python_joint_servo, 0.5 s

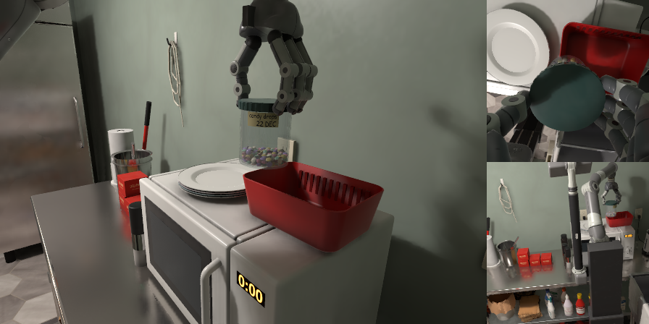R joints -12 36 -57 63 -10 117 5, 624 -205 1457, -1 0 -100, 14 -99 0, 99, tips 0 -63 176, 30 52 178, 0 59 178, -30 51 178. Torso joints 978. Camera 231 -624 1502, 60 74 -29, 78 -63 1
arm.servo_j([-0.202, 0.621, -1.000, 1.104, -0.174, 2.040, 0.091])
arm.gripper.move(0.099)
arm.move_thumb(0.000, -0.063, 0.176)
arm.move_index(0.030, 0.052, 0.178)
arm.move_middle(0.000, 0.059, 0.178)
arm.move_ring(-0.030, 0.051, 0.178)
torso.move(0.978)

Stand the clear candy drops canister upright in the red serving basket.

arm.servo_j([0.032, 0.749, -0.955, 0.872, -0.157, 2.167, 0.067])
arm.gripper.move(0.084)
arm.move_thumb(0.000, -0.037, 0.174)
arm.move_index(0.030, 0.037, 0.177)
arm.move_middle(0.000, 0.044, 0.178)
arm.move_ring(-0.030, 0.036, 0.177)
